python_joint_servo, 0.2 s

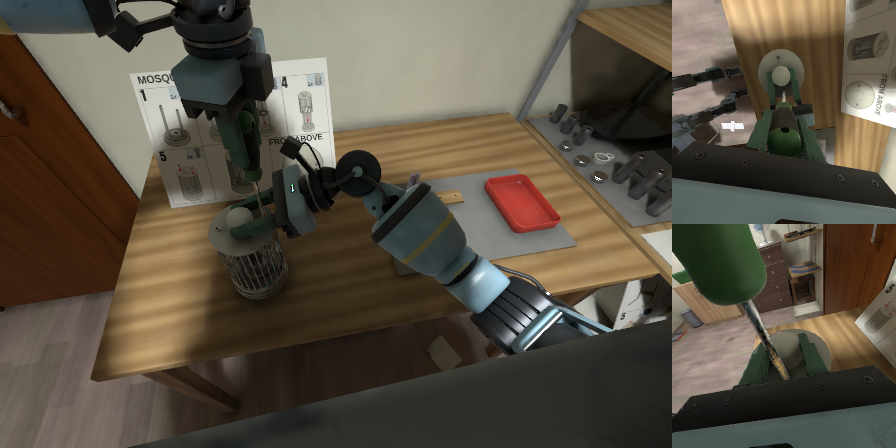R joints 60 11 -37 89 -94 63 -52, 511 75 946, 1 95 -31, 100 -2 -1, 40. L joints 140 12 -106 83 -64 86 132, 509 31 1089, 1 2 -100, 91 -40 0, 33. Torso joints 435. Base. Head -12 52. Camera 172 -16 1338, 60 -13 -79, -21 -98 0
right.servo_j([1.046, 0.191, -0.643, 1.558, -1.641, 1.099, -0.910])
right.gripper.move(0.040)
left.servo_j([2.448, 0.215, -1.845, 1.442, -1.115, 1.497, 2.297])
left.gripper.move(0.033)
torso.move(0.435)
base.move(0.000, 0.000, 0.000)
head.move(-0.209, 0.909)

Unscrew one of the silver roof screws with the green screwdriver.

right.servo_j([1.046, 0.191, -0.643, 1.559, -1.640, 1.100, -0.912])
right.gripper.move(0.001)
left.servo_j([2.447, 0.213, -1.848, 1.441, -1.114, 1.495, 2.311])
left.gripper.move(0.000)
